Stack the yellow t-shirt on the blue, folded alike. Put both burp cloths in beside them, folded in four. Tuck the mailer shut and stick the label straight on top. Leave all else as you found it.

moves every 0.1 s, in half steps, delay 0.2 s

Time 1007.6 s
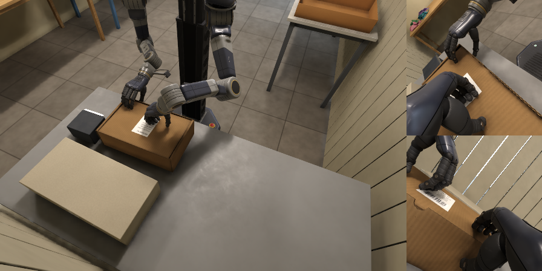C554 R430693427477580444470440426061t515509625i521584625m504585625r488585621l472587609e423690546 L464686396508600496582491443039t515481624i521426625m504427624r488425622l473423609e532663425

L493506483m499496502
L492506482
L493506481m500496502
Rm500491499 L493506481m500496502
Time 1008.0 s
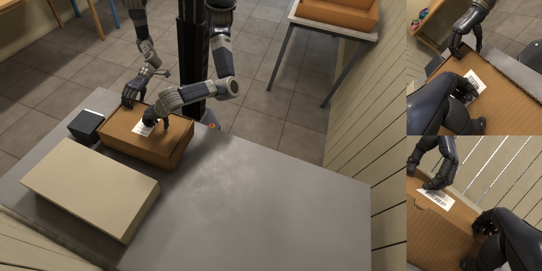C554 R430693427477580444470440426061t515509625i521584625m504585625r488585621l472587609e423690546 L462686393508600496582492443040t515481624i521425626m504426625r488425622l473423609e530661423

L493506481i500500499
L493506481499498499500i500501499
L493506481m499496502
L492506482
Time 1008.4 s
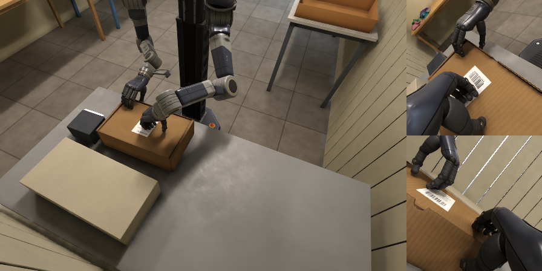C554 R430693427477580444470440426061t515509625i521584625m504585625r488585621l472587609e423690546 L461686389507600496582492443040t515481624i521426625m504426625r488425622l473423609e528658421

L492506482
L493506481
L493506481
L493504481499498499500
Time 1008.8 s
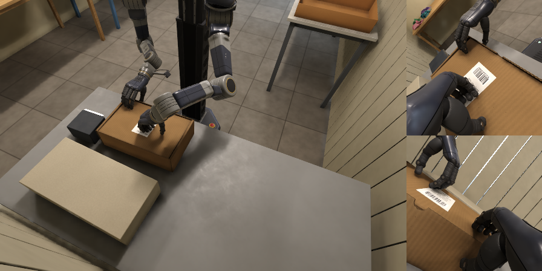C554 R430693427477580444470440426061t515509625i521584625m504585625r488585621l472587609e423690546 L459686385507600496582492443040t515481624i521426625m504425625r488425622l473423609e526656419

L493504481
L495506482m499496501
L492506488
L488506495m499497501
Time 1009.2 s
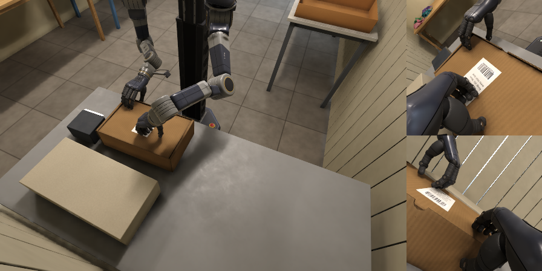C554 R430693427477580444470440426061t515509625i521584625m504584625r488585621l472587609e423690546 L458685382507600496582492443040t515481624i521426625m504425626r488425622l473423609e524654418

Rm499491499 L485506502
L485506505m499496502
Rm500491499 L483506507
L482506508
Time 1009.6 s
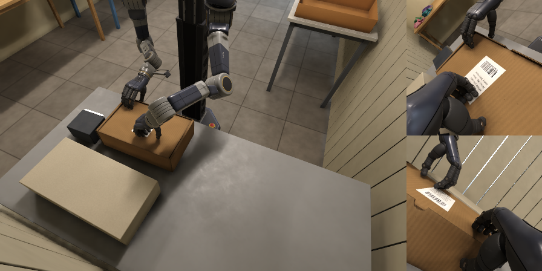C554 R430693427477580444470440426061t515509625i521584625m504584625r488585621l472587609e423690546 L456686381507600496582492444039t515481624i521426625m504427625r488425622l473423609e522653417

L482506508i500499501m499493503
L482506508m500492503
L486508506i500498501m500491503
L492508506m500491502
